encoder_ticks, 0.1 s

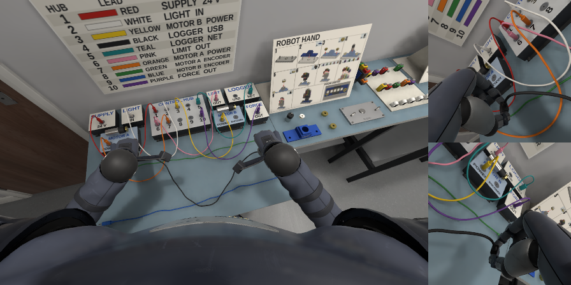R joints -6 25 -32 137 -11 -92 21, 364 -173 101, 3 -27 -96, 98 19 -2, 5, tips 15 32 124, 16 60 126, 6 44 65, -10 41 59, -21 41 52. L joints -14 33 -22 142 -13 -99 42, 331 271 104, -8 24 -97, -96 -28 1, 5, tips 15 -33 124, 16 -61 125, 7 -44 65, -10 -42 58, -21 -41 53. Torso joints 776. Base. Head 0 63. Camera 113 0 667, 45 0 -89, 0 -100 0
1976,2328,1682,3612,1917,1003,2287,5,15,32,124,16,60,126,6,44,65,-10,41,59,-21,41,52,1884,2425,1801,3660,1904,919,2529,5,15,-33,124,16,-61,125,7,-44,65,-10,-42,58,-21,-41,53,776,0,0,2048,2048,2766

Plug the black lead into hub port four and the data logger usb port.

2020,2322,1759,3585,2074,1032,2289,0,16,39,122,17,52,124,6,44,66,-10,41,58,-21,41,52,1928,2374,1812,3652,1963,941,2538,0,16,-37,123,16,-56,124,7,-44,65,-10,-42,57,-21,-41,53,775,0,0,2048,2048,2765
